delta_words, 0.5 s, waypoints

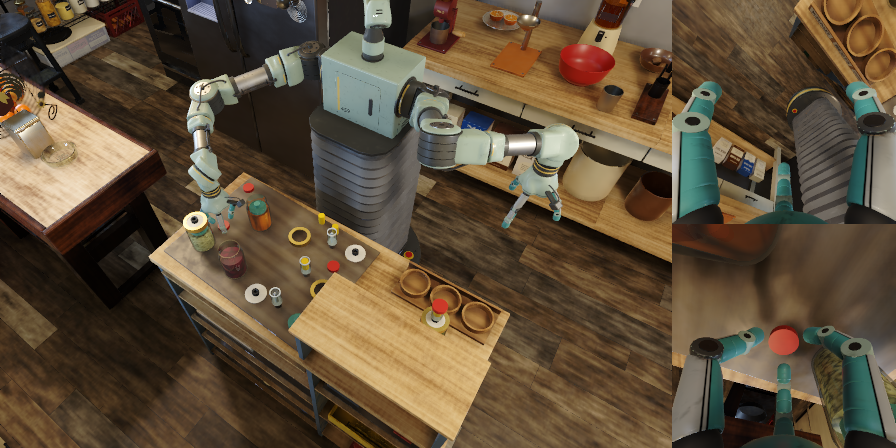R -400 1182 940, 0 100 0, -66 0 -75, 52, tips 0 -34 146, 29 17 147, -29 17 147. L 501 940 785, 0 100 0, -77 0 -64, 142, tips 0 82 147, 71 -41 147, -71 -41 147. Base. Camera 1221, -1 79 62, 100 1 0

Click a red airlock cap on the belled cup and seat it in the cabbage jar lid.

R down 15 tipaway 0 open 1t500501500i501500500m500500500 L near 1 B500500500
